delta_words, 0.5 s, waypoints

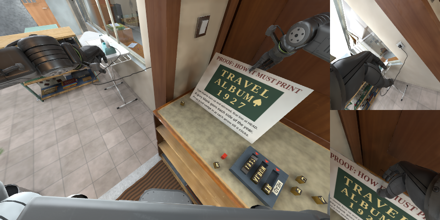R 413 269 483, -37 92 15, 71 17 69, 31, tips 13 18 104, 17 61 105, 3 61 105, -11 61 102, -23 62 91. L -244 223 422, 3 88 47, -4 47 -88, 20, tips 12 -17 105, 12 -61 106, 5 -37 62, -8 -34 55, -18 -33 50. Base. Camera 538, 0 76 65, 100 0 0

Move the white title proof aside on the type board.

R left 3 down 6 near 2 tipaway 0 close 9t499503500i500492500m500493500r500494500l500495500 L right 0 close 1t500500500i500500500m500500500r500500499l500500500 B500500500
